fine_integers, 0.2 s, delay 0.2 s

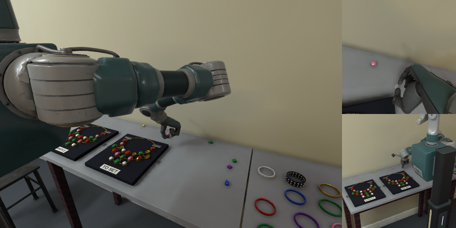R 557 -84 43, 0 0 -100, 84 -55 0, 4, tips 18 32 107, 19 59 108, 7 43 66, -9 41 59, -21 40 53. Base. Camera -107 -435 491, 82 43 -39, 45 -89 -3
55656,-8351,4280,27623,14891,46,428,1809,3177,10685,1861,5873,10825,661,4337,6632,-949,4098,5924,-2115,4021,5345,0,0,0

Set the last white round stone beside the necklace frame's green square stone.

45590,-2089,4753,26012,17555,-35,0,1809,3628,10436,1969,5165,10517,661,4437,6316,-1050,4209,5693,-2119,4139,5115,1,-8,-2
